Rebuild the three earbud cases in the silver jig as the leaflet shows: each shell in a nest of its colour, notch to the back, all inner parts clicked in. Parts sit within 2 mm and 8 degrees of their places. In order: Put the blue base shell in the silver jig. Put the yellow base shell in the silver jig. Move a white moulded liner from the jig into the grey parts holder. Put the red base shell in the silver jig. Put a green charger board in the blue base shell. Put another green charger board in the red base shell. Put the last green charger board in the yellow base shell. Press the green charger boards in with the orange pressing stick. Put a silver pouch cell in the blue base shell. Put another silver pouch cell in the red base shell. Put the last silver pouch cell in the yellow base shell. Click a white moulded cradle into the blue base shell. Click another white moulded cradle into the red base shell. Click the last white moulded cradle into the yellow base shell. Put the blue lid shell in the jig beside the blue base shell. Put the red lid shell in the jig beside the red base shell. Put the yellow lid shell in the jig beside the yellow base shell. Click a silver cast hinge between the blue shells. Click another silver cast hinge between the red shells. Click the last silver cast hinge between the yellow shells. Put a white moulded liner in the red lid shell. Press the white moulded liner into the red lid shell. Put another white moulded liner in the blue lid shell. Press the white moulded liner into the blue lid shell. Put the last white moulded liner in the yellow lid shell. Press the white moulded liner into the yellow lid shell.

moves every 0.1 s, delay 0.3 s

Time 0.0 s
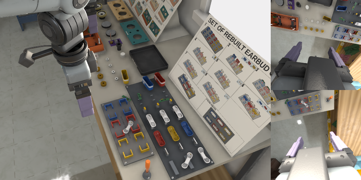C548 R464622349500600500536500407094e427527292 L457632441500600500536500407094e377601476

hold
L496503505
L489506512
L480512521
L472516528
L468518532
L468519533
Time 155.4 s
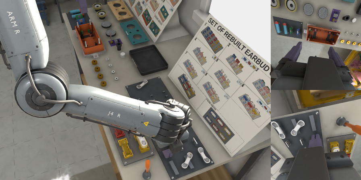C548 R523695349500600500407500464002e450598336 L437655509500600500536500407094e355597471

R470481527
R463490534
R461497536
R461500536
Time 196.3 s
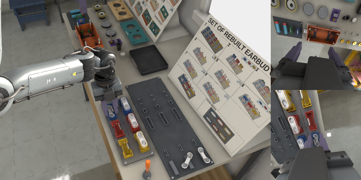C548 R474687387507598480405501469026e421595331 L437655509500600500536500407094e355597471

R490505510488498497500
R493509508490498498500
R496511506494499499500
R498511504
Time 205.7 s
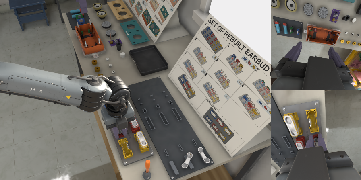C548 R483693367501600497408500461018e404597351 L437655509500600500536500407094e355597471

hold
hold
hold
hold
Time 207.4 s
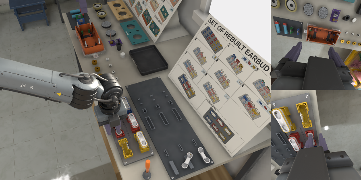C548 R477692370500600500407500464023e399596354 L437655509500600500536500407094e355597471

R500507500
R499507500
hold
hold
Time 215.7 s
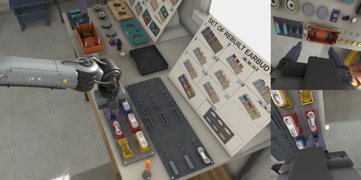C548 R475692386500600500407500464018e402596351 L437655509500600500536500407094e355597471

hold
R500502500500500500510
R500501500500500500505
hold
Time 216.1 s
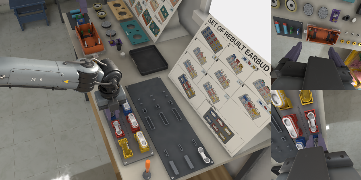C548 R476693386500600499406500465018e403597351 L437655509500600500536500407094e355597471

hold
hold
hold
hold
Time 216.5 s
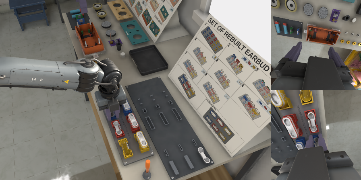C548 R476693386500600499406500465023e403597351 L437655509500600500536500407094e355597471

hold
R499498500500499500500
R498496499501499500500
R494494498
R489494499
R487498505
R488501511
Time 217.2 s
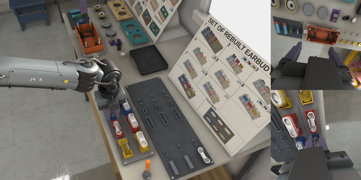C548 R475693386500600500407500464023e402597351 L437655509500600500536500407094e355597471

R491502514
R494504512
R497505506
R500506502
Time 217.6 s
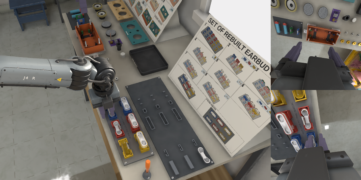C548 R470691388500600500407500464023e400595349 L437655509500600500536500407094e355597471

R500507500
R499507500
hold
R499506500
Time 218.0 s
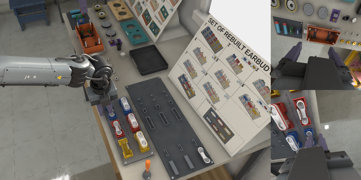C548 R469693391500600500407500464023e401595348 L437655509500600500536500407094e355597471

hold
hold
R499500500
R500494500500499501500
R504483499500495501500
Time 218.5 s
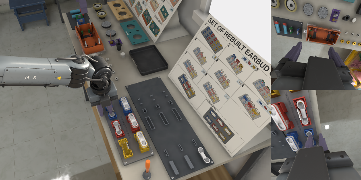C548 R469694391501600500407501464023e401595348 L437655509500600500536500407094e355596471

R510475496500489501506
R519477490500479500500
R526483487500471500500
R530490486499467500500
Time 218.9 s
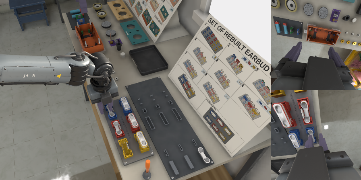C548 R470689391500600500409500459023e400595348 L437655509500600500536500407094e355597471

R531496487500466500500
R531499486500466501500e526513508
R530500486500466501500e530512504
R531500485500466500500e531510502
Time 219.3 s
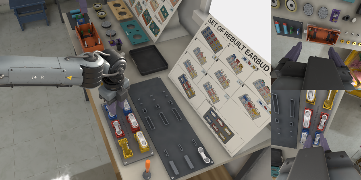C548 R482682385501600500436500423029e404597349 L437655509500600500536500407094e355597471

R530501486500466500500
R530500486500466500500
R531500486500467500500
R531500486500467500500
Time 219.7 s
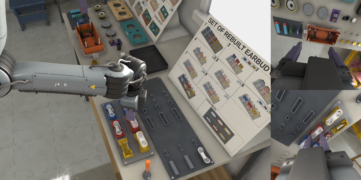C548 R495682379500600500484500401029e416602351 L437655509500600500536500407094e355597471

R531500486500466500500
R530500486500466500500
R530500486500466500500
R530500486500466500500
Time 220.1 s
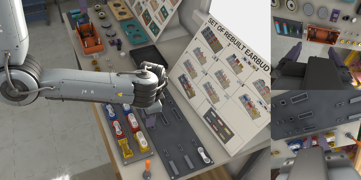C548 R509682373500600500536500407029e432603348 L437655509500600500536500407094e355597471

R531499486500467500500
R531499486500467500500
R530500486500466500500
R530500486500466500500
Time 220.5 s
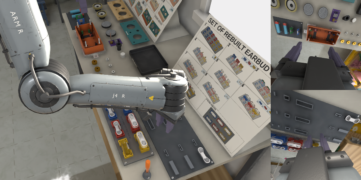C548 R522682366500600500578500438029e450599339 L437655509500600500536500407094e355597471

R530500486500466500500
R530501486500467500500
R529503487500468500500
R523507490500474500500
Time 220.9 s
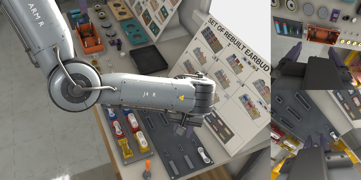C548 R536682360500600500599500485029e467592334 L437655509500600500536500407094e355597471

R517511493500481499500
R509515495500488499500
R504515497500494500500
R502509500
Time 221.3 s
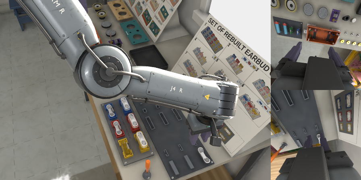C548 R548685355499600500596501528029e481585336 L437655509500600500536500407094e355597471

hold
hold
R499500499
R500501499
